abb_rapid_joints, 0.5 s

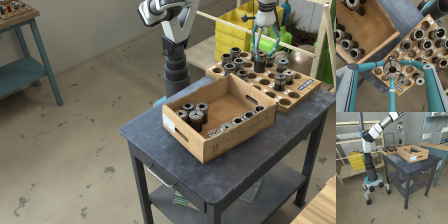R joints 134 25 -107 99 121 -85 -36, 597 -48 999, 0 0 -100, -23 97 0, 50, tips 0 -31 198, 28 17 199, -26 16 199. Torso joints 224. Base. Camera 1325 -1201 1771, -60 50 -62, 68 73 -8
MoveAbsJ [134.3,25.0,-107.0,99.2,120.6,-85.0,-35.6], vmax, fine, tool0;
g_MoveTo 50.1;
Set_thumb [0.0,-30.7,198.4];
Set_index [28.4,17.1,199.2];
Set_middle [-26.3,15.6,199.0];
Set_torso [223.7];
Set_base [0.0,0.0,0.0];

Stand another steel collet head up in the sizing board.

MoveAbsJ [133.0,9.4,-105.2,90.6,123.3,-82.0,-21.7], vmax, fine, tool0;
g_MoveTo 35.1;
Set_thumb [0.0,-12.2,194.0];
Set_index [3.0,1.8,191.4];
Set_middle [-1.5,2.3,191.1];
Set_base [0.0,0.1,0.0];
